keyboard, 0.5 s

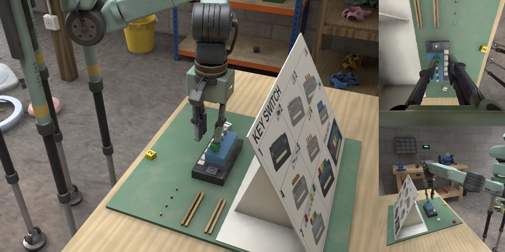R 39 522 695, 0 100 0, -91 0 41, 27. Base. Camera 642, 0 59 81, 100 1 0

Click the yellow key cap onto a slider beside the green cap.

> a111 f28 w27 e10
